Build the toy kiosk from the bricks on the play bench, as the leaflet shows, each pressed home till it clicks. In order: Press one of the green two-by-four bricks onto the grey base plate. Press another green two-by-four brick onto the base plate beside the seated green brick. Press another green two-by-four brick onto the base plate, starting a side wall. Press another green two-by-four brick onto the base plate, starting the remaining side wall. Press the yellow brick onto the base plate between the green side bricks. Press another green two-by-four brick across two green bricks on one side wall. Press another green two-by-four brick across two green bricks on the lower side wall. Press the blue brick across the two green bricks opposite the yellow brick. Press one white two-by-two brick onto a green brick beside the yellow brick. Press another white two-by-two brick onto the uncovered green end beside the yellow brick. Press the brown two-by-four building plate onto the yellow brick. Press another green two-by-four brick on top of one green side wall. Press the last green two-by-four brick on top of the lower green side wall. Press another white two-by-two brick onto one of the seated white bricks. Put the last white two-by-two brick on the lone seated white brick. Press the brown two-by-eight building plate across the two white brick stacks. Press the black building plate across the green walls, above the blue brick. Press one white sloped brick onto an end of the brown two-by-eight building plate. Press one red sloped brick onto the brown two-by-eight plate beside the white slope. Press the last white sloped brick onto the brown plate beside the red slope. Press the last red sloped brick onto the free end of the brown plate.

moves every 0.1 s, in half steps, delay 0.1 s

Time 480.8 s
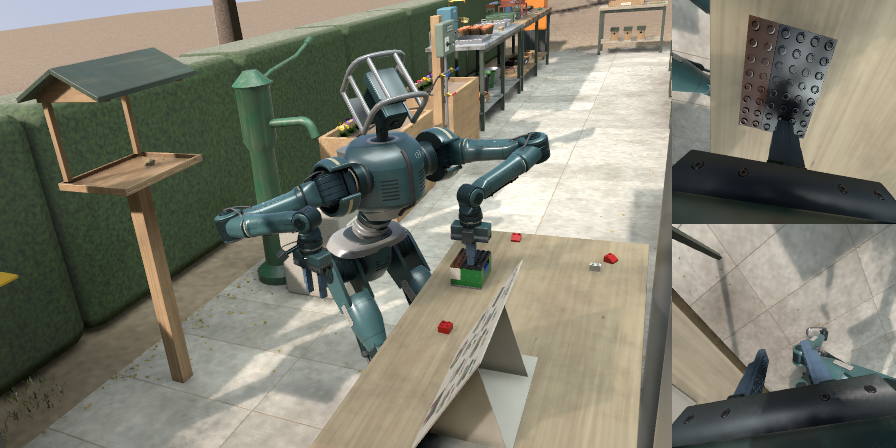C522 R464699616500600500432500573045e404660659 L578711663500600499589500455000e637639707

L501532502
L501530502
L501510502
L506490508
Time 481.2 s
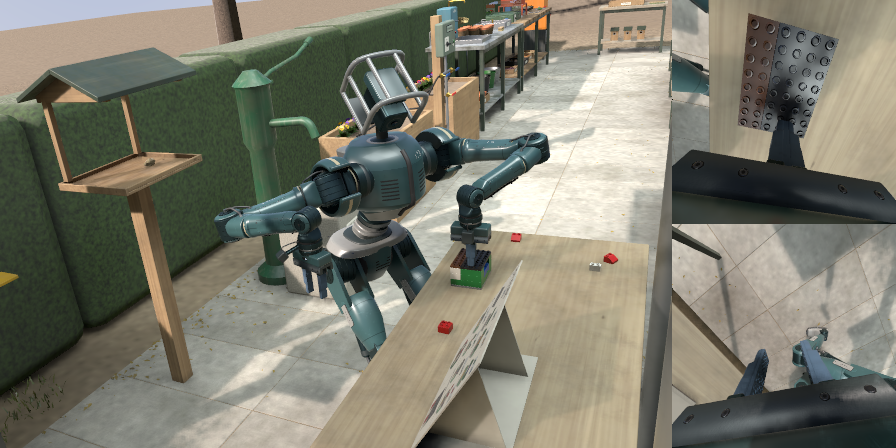C522 R463700616500600500432500573045e404660659 L578711663500600500589500455000e637639706

L523484543
L539486580
L550496599
L546500593e538496606
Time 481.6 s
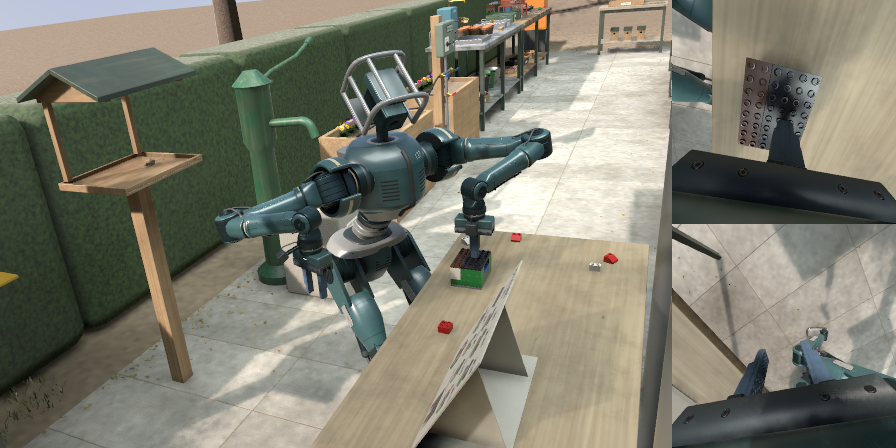C522 R464699616500600500432500573045e404660659 L583709672500600500589500455000e642638715

L529506558
L509512520
L501522502
L500526500
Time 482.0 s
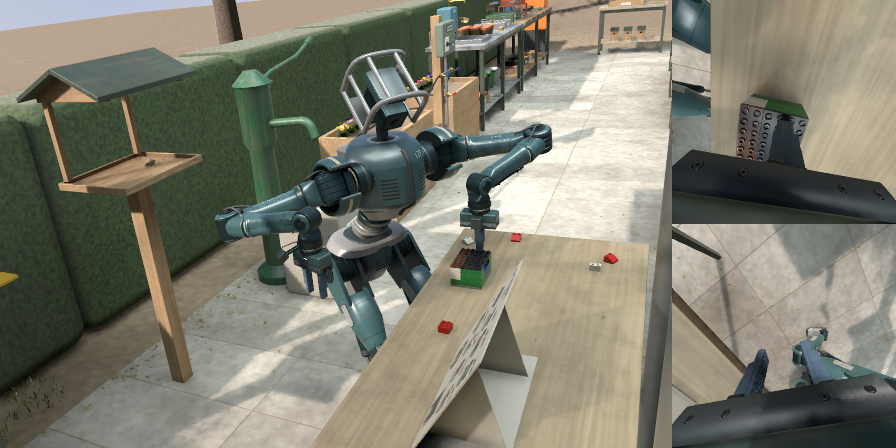C522 R464699616500600500432500573045e404659659 L589711685500600500589500455000e647638730

L500524500
L500530500
L500532500
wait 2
L500512500
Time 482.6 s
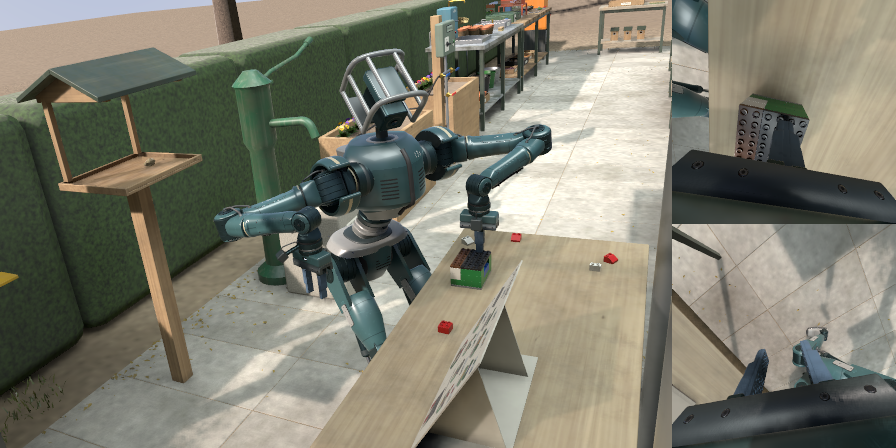C522 R463700616500600500432500573045e404659659 L589711684500600499589499455000e647639730

L503494498503500500515
L515482487500492500500
L534478471499480498500
L564488455500464500500
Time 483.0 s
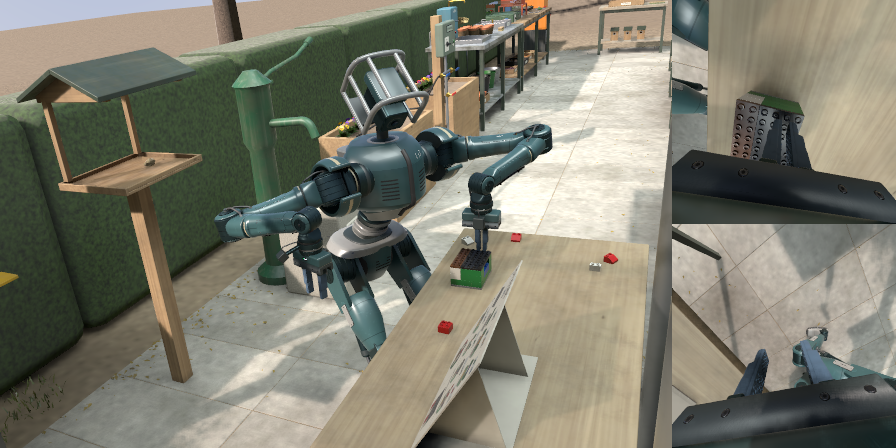C522 R464699616500600500432500573045e404660659 L590709683500600500590500457008e647638730

L591498438500452500500e503496518
L610504437500442500500e503496518
L619504443500436500500
L625506456499434498500
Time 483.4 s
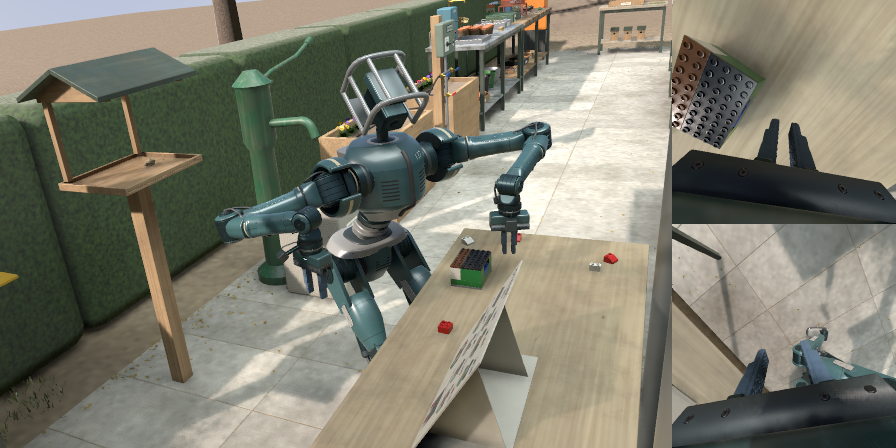C522 R464699616500600500432500573045e404660659 L612708670500600500600500496015e647638734

L630506465499434498500
L633506480499432498500
L633506494499432498500
L633506509500434497500
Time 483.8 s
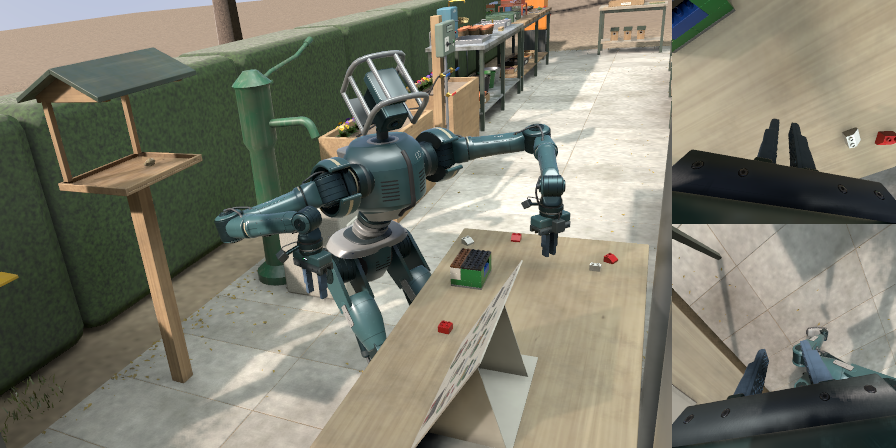C522 R464699616500600500432500573045e404660659 L640709664499600500589501545015e648640737

L631506520502436499500e501502509
L620508528500442500500
L602510531499452498500
L569518525500468497500
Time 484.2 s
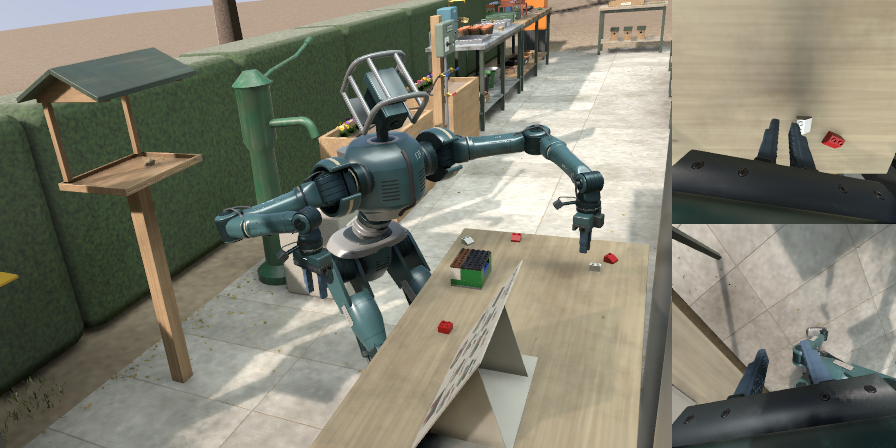C522 R464699616500600500432500573045e404660659 L667711668499600500560501580015e649641739

L539522514500482497500
L516516506
hold
L498502501500500500500
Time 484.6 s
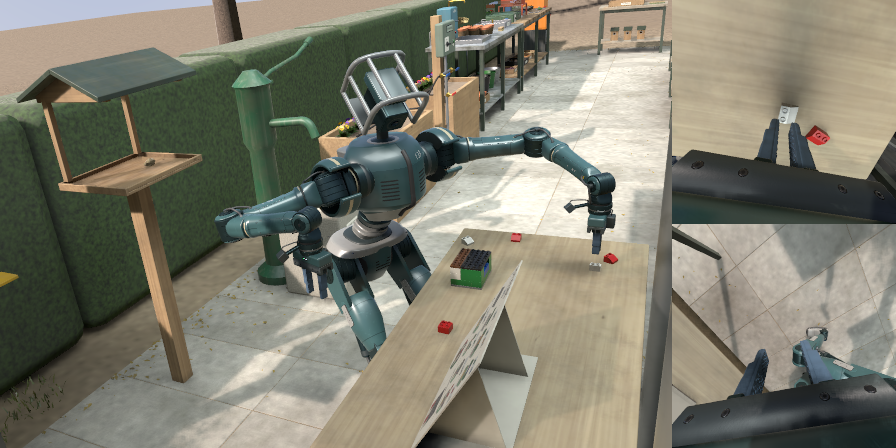C522 R464699616500600500432500573045e404660659 L675714671500600500550500586015e649643740

hold
L500500500
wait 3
L499522498
L499544498
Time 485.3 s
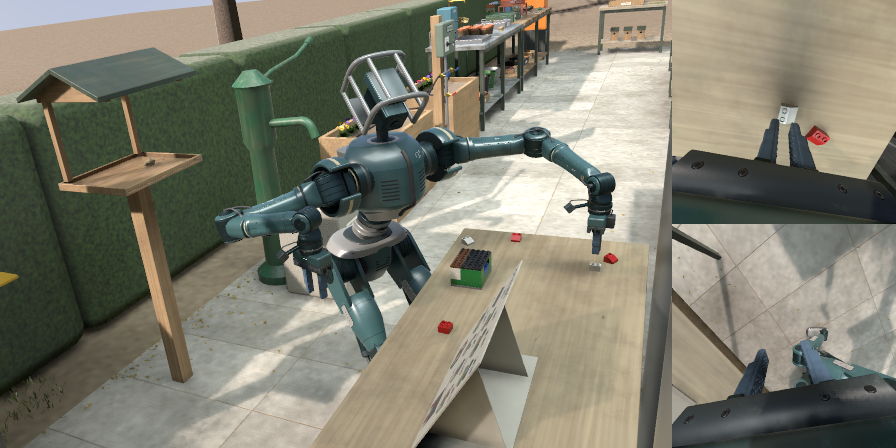C522 R464699616500600500432500573045e404660659 L675714671500600500550500587015e649643740

L500546500
L500536500
L500524500
L500516500
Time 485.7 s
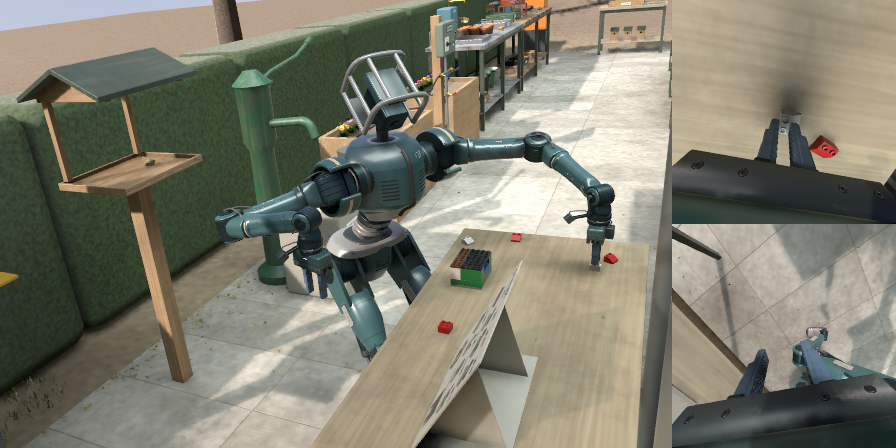C522 R464699616500600500432500573045e404660659 L675723671500600500550500587015e649647738

L500508500
L500504500500500500485
L500504500
hold
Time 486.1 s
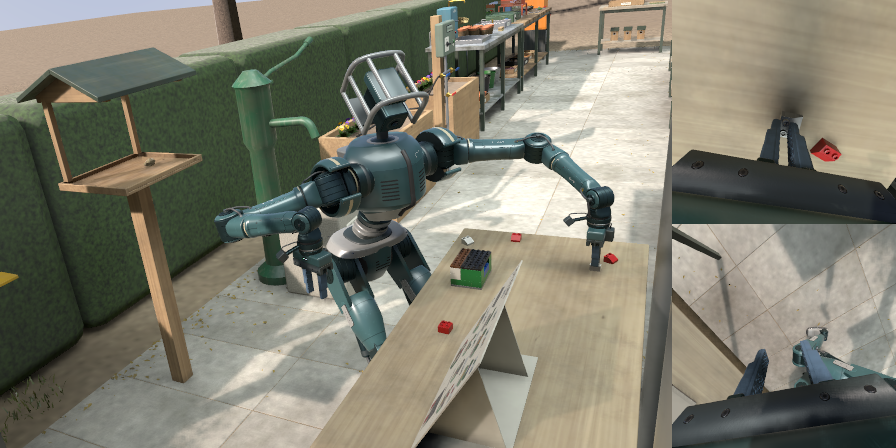C522 R464699616500600500432500573045e404660659 L675725671500600500550500587009e649648738

hold
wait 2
L500478500
L496454501500506500500
L477436499500530500500
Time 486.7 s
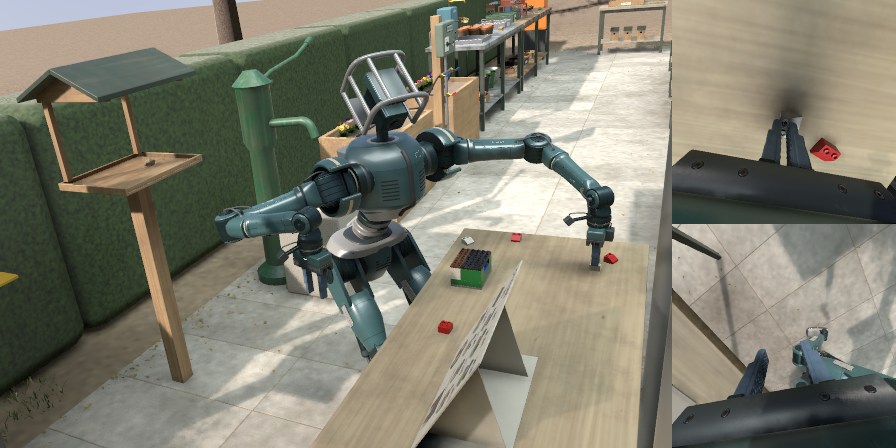C522 R464699616500600500432500573045e404660659 L675723671500600500550500587009e649647738

L457440498500556500500
L442458497500574500500
L434480497501584502500e499482513
L430492498501588502500
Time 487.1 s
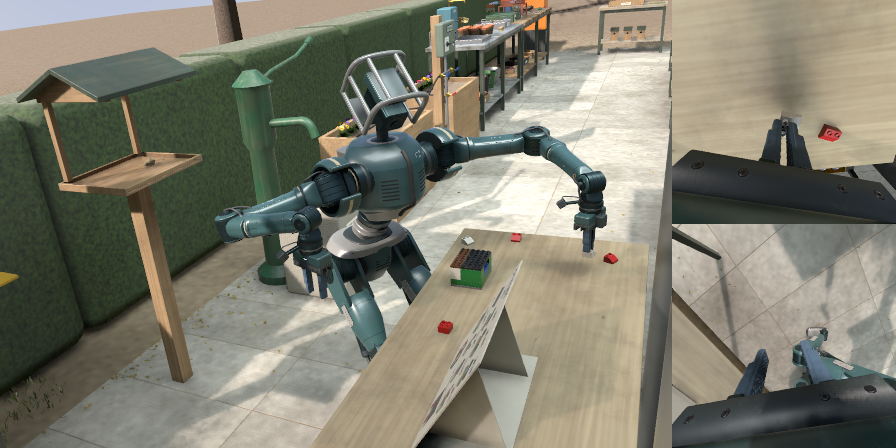C522 R464699616500600500432500573045e404660659 L666711670501600500578500563009e649643743

L429494496500588503500
L430494498500588503500
L430494498501590502500
L430494498500590500500
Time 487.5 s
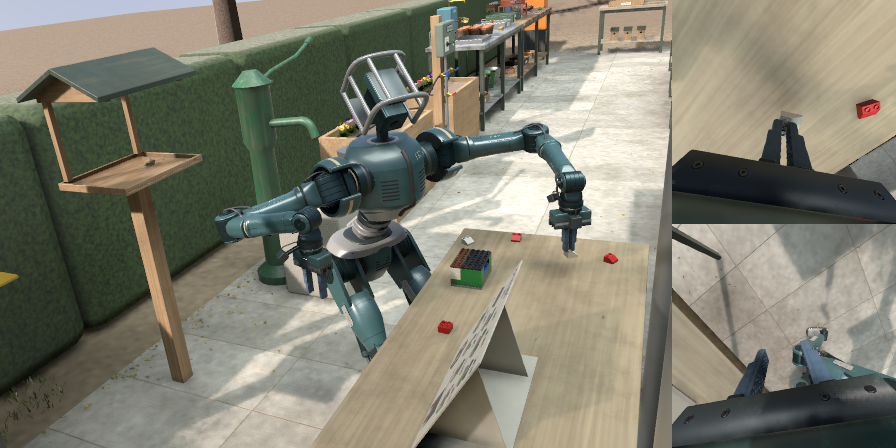C522 R464699616500600500432500573045e404660659 L651710670500600500600500501009e649641744

L430494498500590500500
L430492498500590503500e498488487
L431492495500588503500e498490484
L432492497501588502500e498492480
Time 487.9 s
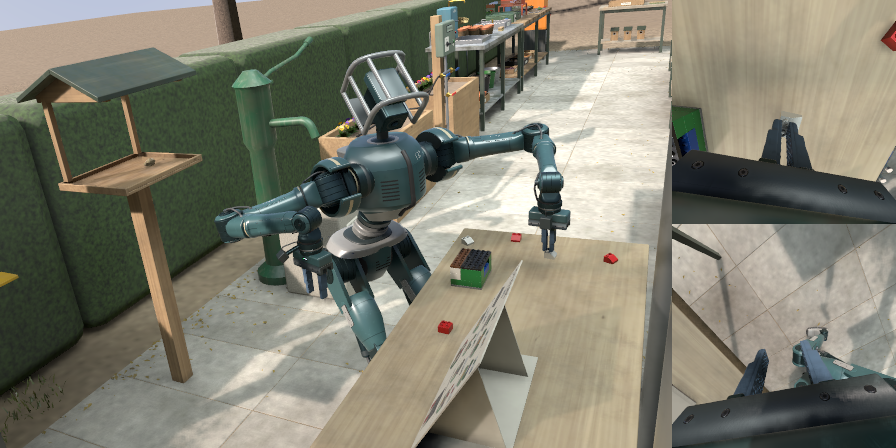C522 R464699616500600500432500573045e404660659 L636708670500600500578500438009e649640743

L430494498501588502500
L430492498500590500500
L430492498498590501500
L432492497500588503500
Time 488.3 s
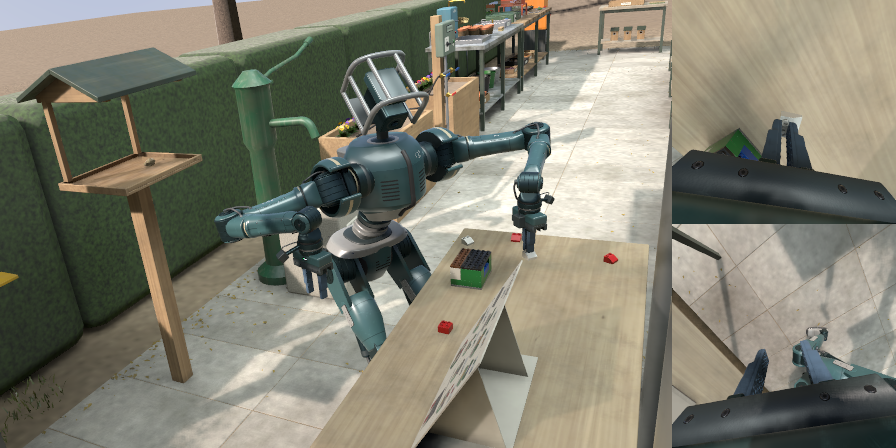C522 R464699616500600500432500573045e404660659 L621707669501600500523500403009e648639738

L432494497501588502500
L430494498500590500500e491490460
L430494498500590500500e489488456
L430492498501588502500e488492455
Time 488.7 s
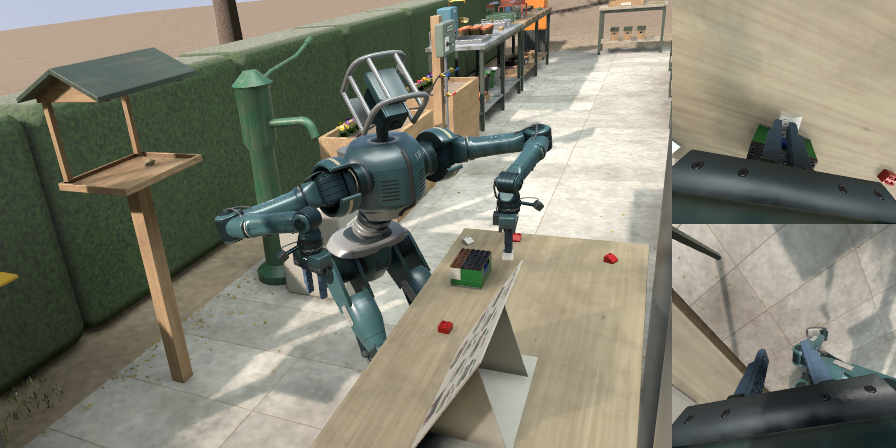C522 R464699616500600500432500573045e404660659 L607705669500600500465500406009e647638731

L430492498501588502500e487498453
L430492498500590500500e482494449
L431492495500590500500e479494446
L431492495501588502500e475496444
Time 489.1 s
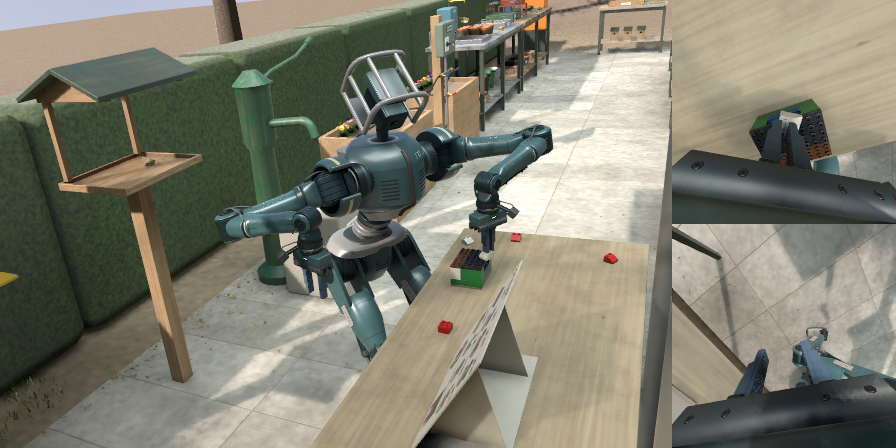C522 R464699616500600500432500573045e404660659 L590703668501600500410500457009e643636720

L430494498501588502500e474496445
L436498499500582503500e473500451
L446502499500572503500e476504458
L460512499500550500500
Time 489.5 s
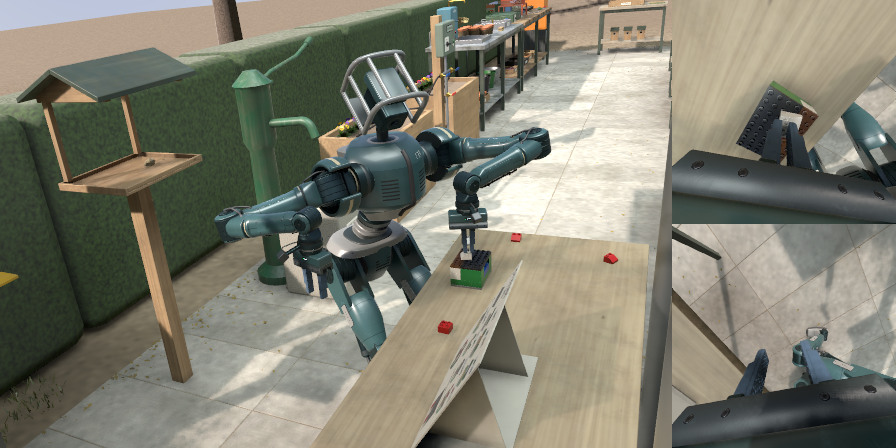C522 R464700616500600500432500573045e404660659 L575702668500600500402500520009e638636708

L477518499500530500500
L490512500
hold
L500500500500500500500
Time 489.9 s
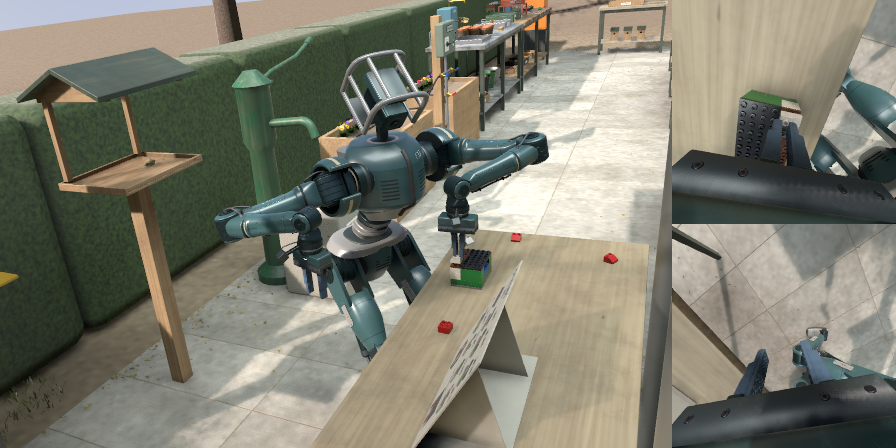C522 R464699616500600500432500573045e404660659 L569705668500600500411500545009e635637703

hold
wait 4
L500504500
L500506500
L500508500
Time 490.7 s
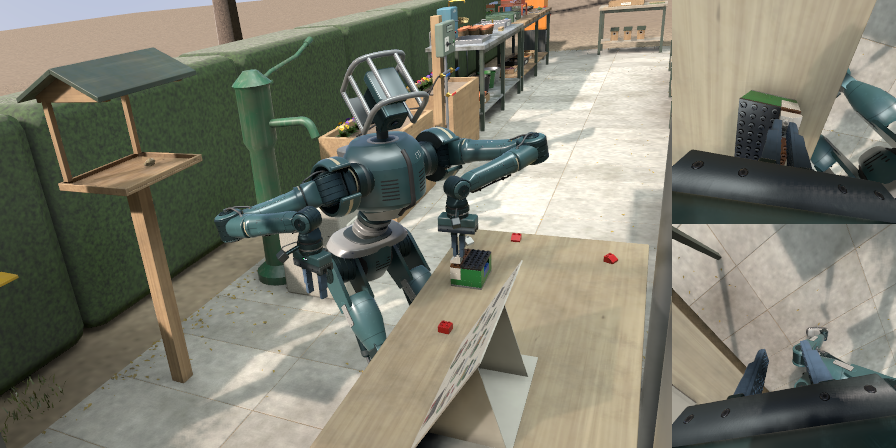C522 R464699616500600500432500573045e404660659 L569705668500600500411500545009e635638703

L500508500
L500512500
L500520500
L500526500
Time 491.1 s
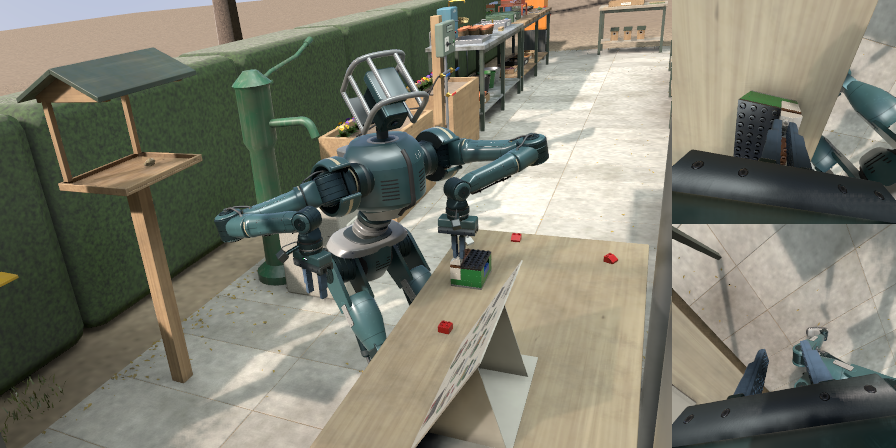C522 R464699616500600500432500573045e404660659 L569706668500600500411500545009e635638703

L500530500503500500500
L502500499500500500500
hold
hold
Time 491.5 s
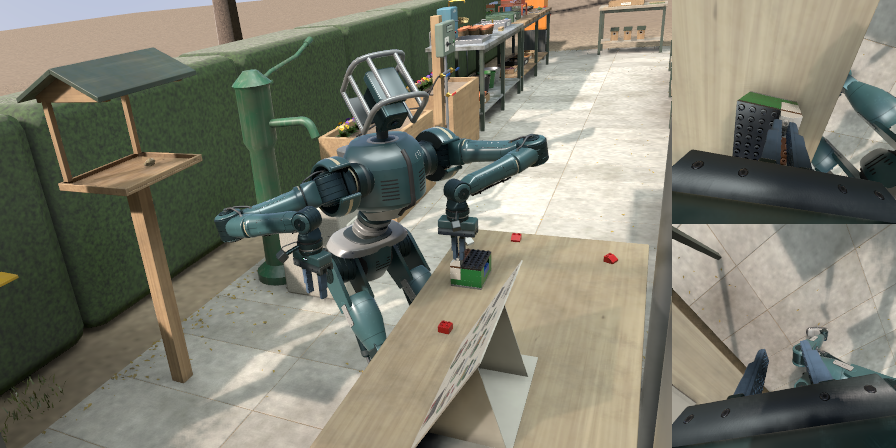C522 R464700616500600500432500573045e404660659 L569707668500600500411500545009e635639703

hold
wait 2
L500500500500500500510
L500500500500500500507
hold
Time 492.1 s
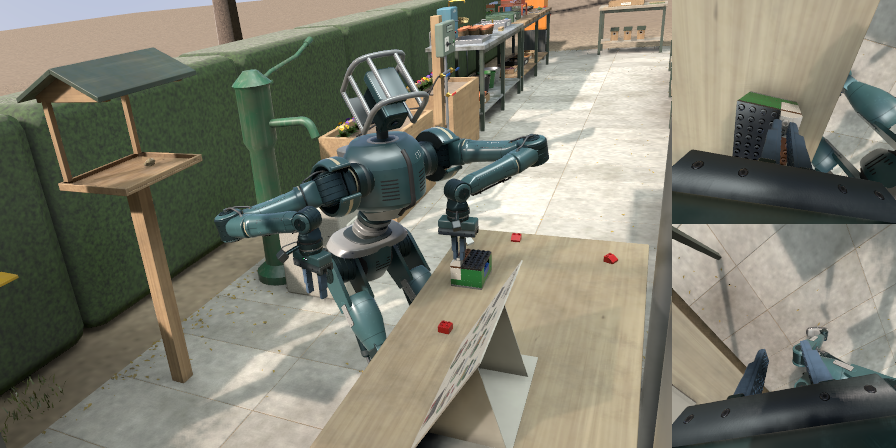C522 R464699616500600500432500573045e404660659 L570707668500600500411500545015e635639703

hold
L500496500
L504478499500492500500
L513460501500482500500
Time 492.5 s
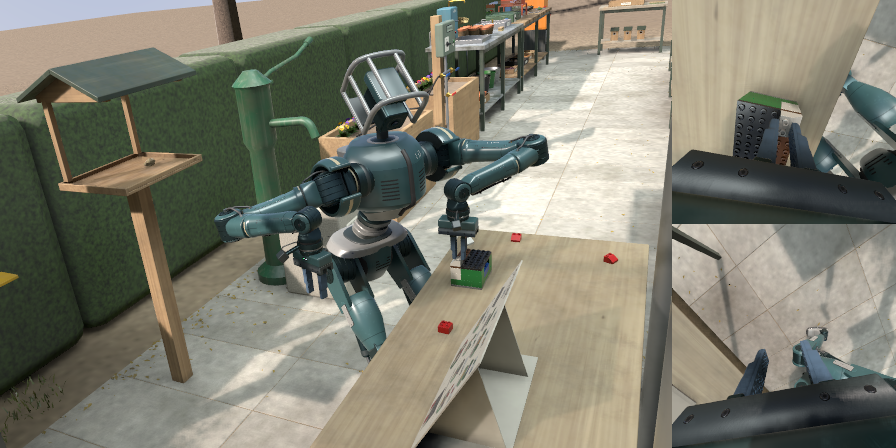C522 R464699616500600500432500573045e404660659 L570706668500600500410500544016e635639703

L533464501500456500500
L550480502500430500500
L562496501500414500500
L566504503500408500500e524496552
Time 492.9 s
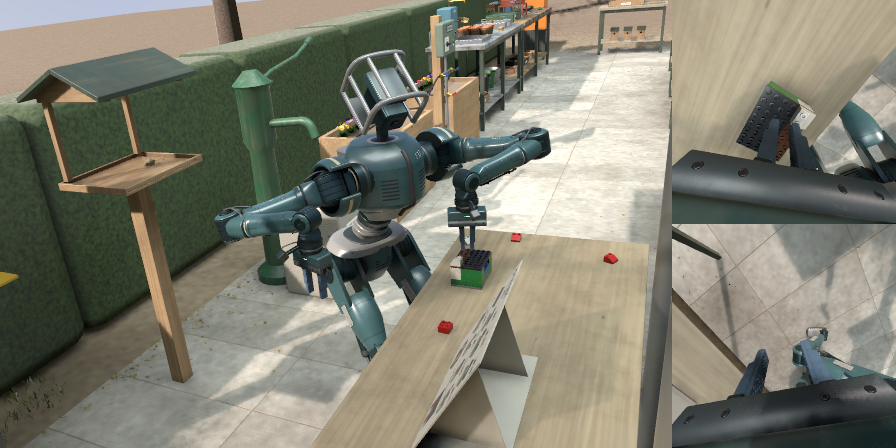C522 R464699616500600500432500573045e404660659 L578700668500600500400500506016e638636709

L566508503502408499500
L566506503500408497500
L567508502500408497500
L567508502499406498500
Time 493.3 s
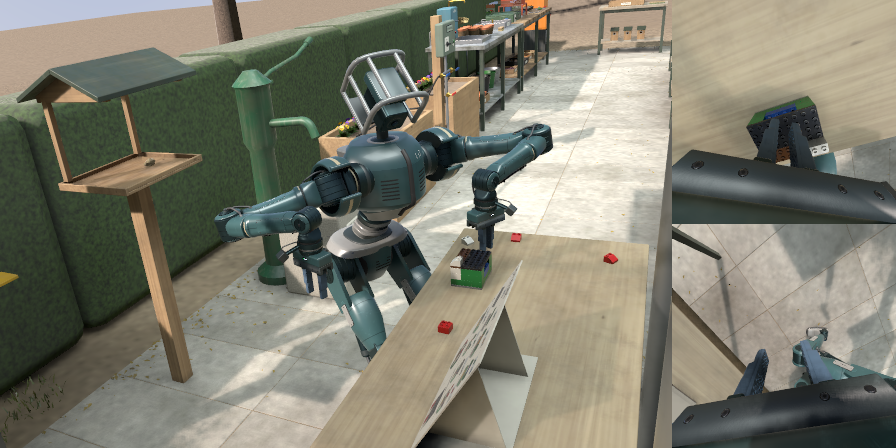C522 R464699616500600500432500573045e404660659 L590701668500600500414500448016e644636720

L566508503500408500500e513500547
L566508503500408500500
L564506501499408498500
L566506503500408497500
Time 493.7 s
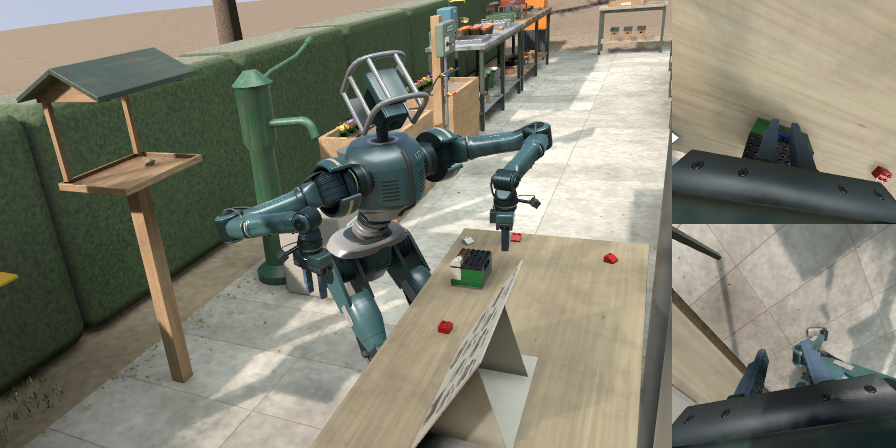C522 R464699616500600500432500573045e404660659 L607703668500600500476500403016e647637730

L566508503502408499500
L566508503500406500500e506502533
L566508503499406498500e503498525
L564506501499408498500
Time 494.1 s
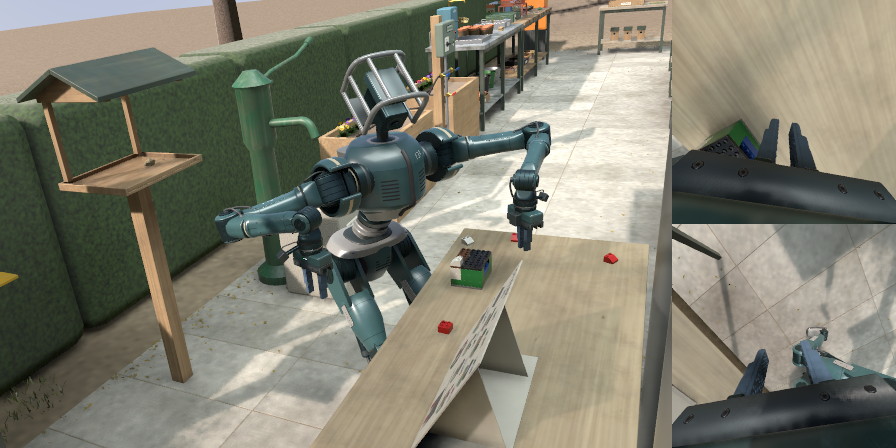C522 R464699616500600500432500573045e404660659 L619705669500600500537500407016e648638737

L564508501500408500500
L566506503500408500500
L566506503500408497500
L566506500500408497500
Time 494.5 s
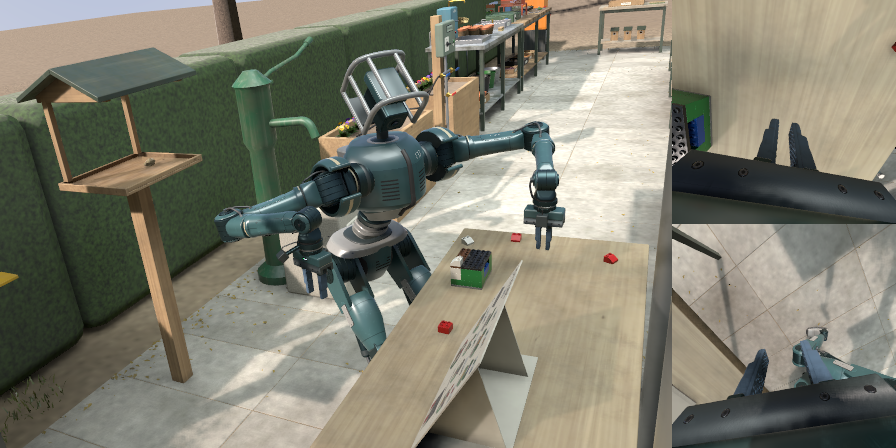C522 R464699616500600500432500573045e404660659 L635706669500600500592500460016e649639742

L567508502499408498500e500498507
L566508503500408500500
L566506503500408500500
L564508501500408497500
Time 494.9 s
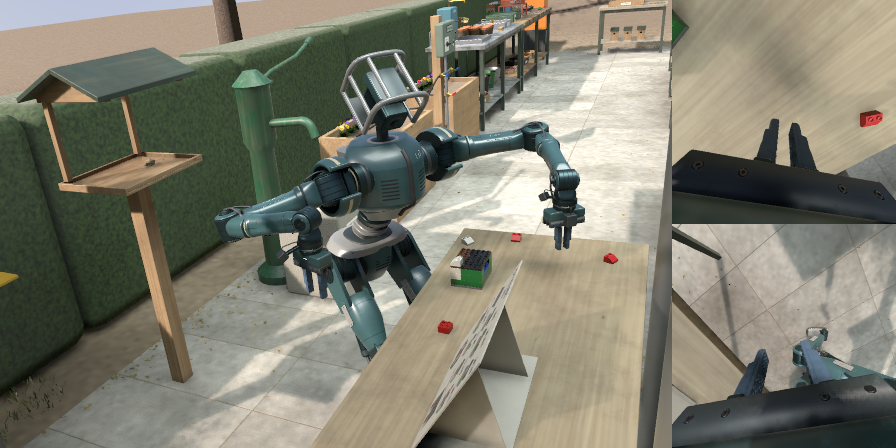C522 R464699616500600500432500573045e404660659 L650708670499600500596501529016e649640744

L564508501500408497500
L564508501500408497500
L566506503499408498500
L566506503499408498500e500500486
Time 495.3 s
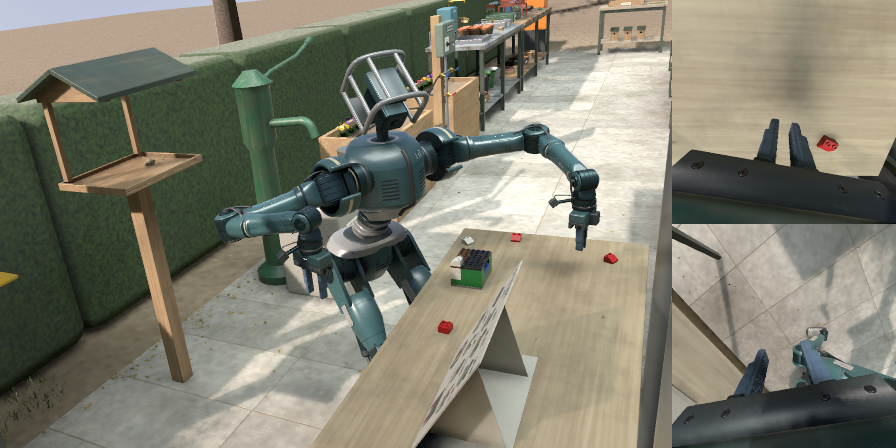C522 R464699616500600500432500573045e404660659 L664709670500600500555500583016e649641743

L567508502502406499500e498500477
L564506501502408499500e498500472
L560508502499416498500e498506477
L553504502499426498500
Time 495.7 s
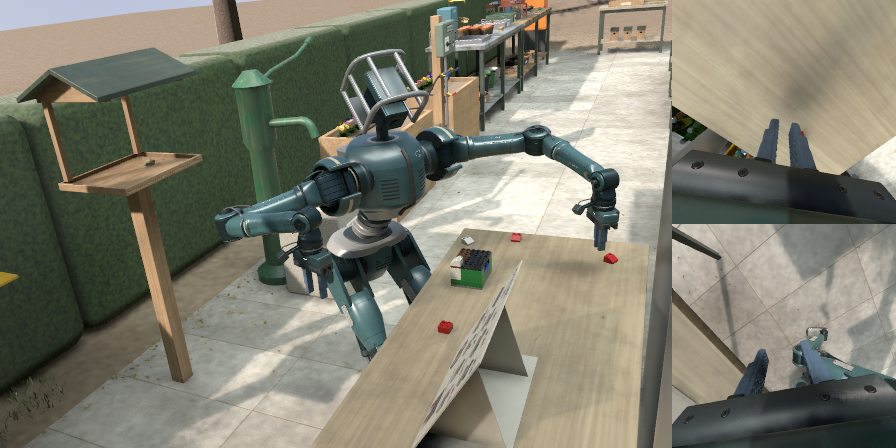C522 R464700616500600500432500573045e404659659 L678711670500600500489500599016e648641738

L540504501500444500500
L526502499502462499500
L513502501502480499500
hold
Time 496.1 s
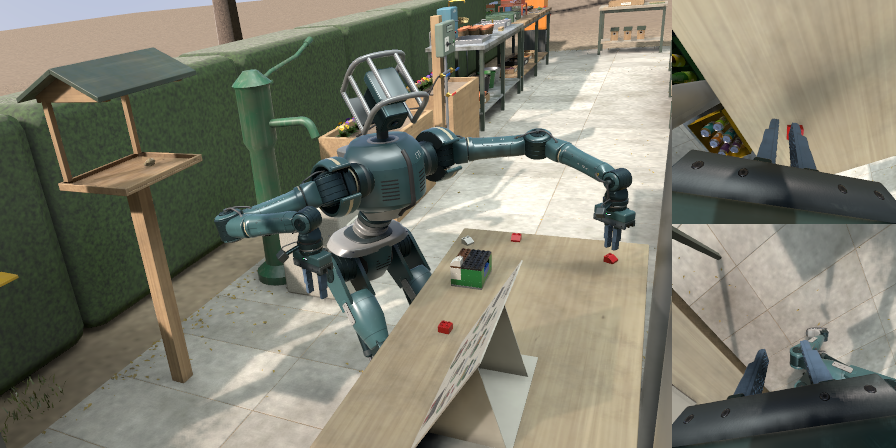C522 R464699616500600500432500573045e404660659 L686712670500600500453500588016e648643734

hold
hold
B502498505
B508491519
L502500499 B516483536
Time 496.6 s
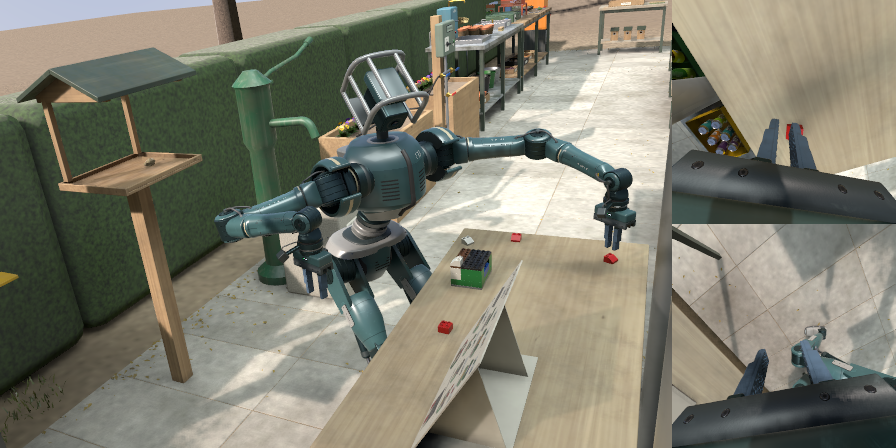C522 R464699615500600500431500573045e405660658 L686712671500600500452500588016e648643734

B521478548
B522478549
B518482539
B510489522
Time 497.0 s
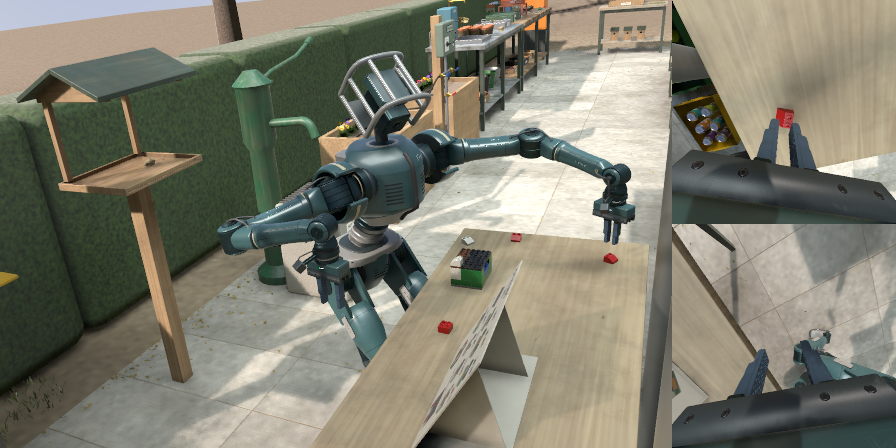C522 R476700598500600500423500563045e412660633 L690712681500600500441500581016e644643739

hold
hold
hold
hold
